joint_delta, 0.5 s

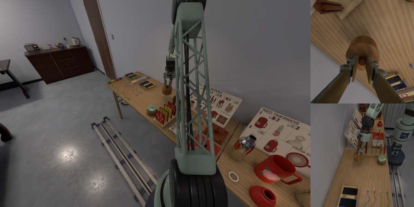R joints 44 45 95 0 19 0, 716 -666 206, 27 -26 -93, 70 71 0, 24. Torso joints 166. Camera 42 152 825, 56 -52 -64, -68 -73 0

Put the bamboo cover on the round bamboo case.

R459436615511463486495
